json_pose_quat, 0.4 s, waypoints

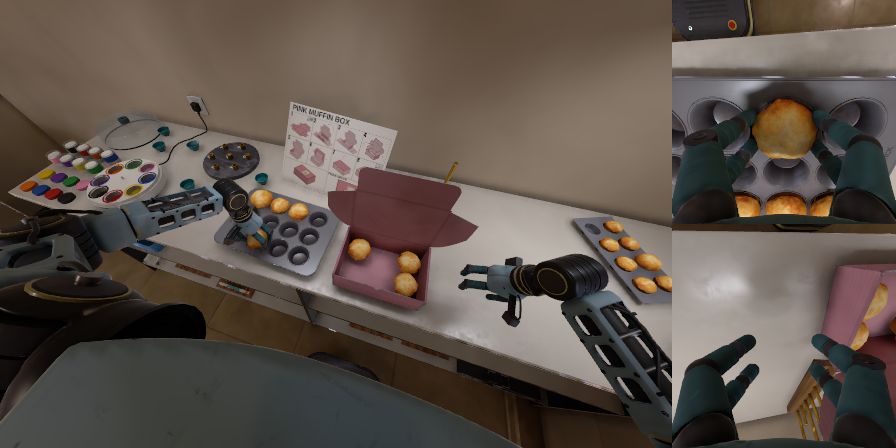R 429 -264 126, 24 17 -96, 0 99 17, 58, tips 18 -37 131, 19 37 131, -19 37 131, -19 -37 131. L 412 398 47, 3 0 -100, 7 100 0, 56, tips 18 36 131, 19 -36 131, -19 -37 131, -19 37 131. Base. Head 18 55. Camera 121 23 693, 54 18 -82, 31 -95 0
{"right": {"position": [0.429, -0.264, 0.126], "rotation": [0.120, 0.008, 0.989, 0.085], "gripper": 0.058, "thumb": [0.018, -0.037, 0.131], "index": [0.019, 0.037, 0.131], "middle": [-0.019, 0.037, 0.131], "ring": [-0.019, -0.037, 0.131]}, "left": {"position": [0.412, 0.398, 0.047], "rotation": [0.014, 0.034, 0.999, -0.001], "gripper": 0.056, "thumb": [0.018, 0.036, 0.131], "index": [0.019, -0.036, 0.131], "middle": [-0.019, -0.037, 0.131], "ring": [-0.019, 0.037, 0.131]}, "base": [0.000, 0.000, 0.000], "head": [0.315, 0.959]}

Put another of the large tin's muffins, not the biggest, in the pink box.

{"right": {"position": [0.429, -0.265, 0.126], "rotation": [0.120, 0.008, 0.989, 0.086], "index": [0.019, 0.036, 0.131], "ring": [-0.019, -0.036, 0.131]}, "left": {"position": [0.413, 0.398, 0.080], "gripper": 0.050, "thumb": [0.018, 0.033, 0.131], "index": [0.019, -0.033, 0.131], "middle": [-0.019, -0.033, 0.131], "ring": [-0.019, 0.034, 0.131]}}
